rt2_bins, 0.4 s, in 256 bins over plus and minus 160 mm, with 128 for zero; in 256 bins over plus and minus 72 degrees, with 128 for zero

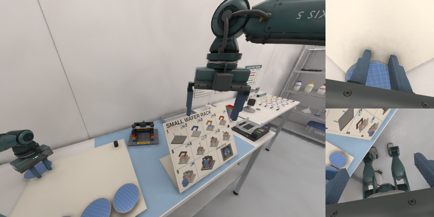R 413 -56 376, 0 0 -100, 0 -100 0, 110. L 330 656 18, 0 0 -100, -99 12 0, 30. Base. Camera 119 19 522, 88 19 -44, 21 -98 0

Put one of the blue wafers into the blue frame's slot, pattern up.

0 128 128 128 128 128 128 0 128 129 139 128 128 130 92 128 128 128
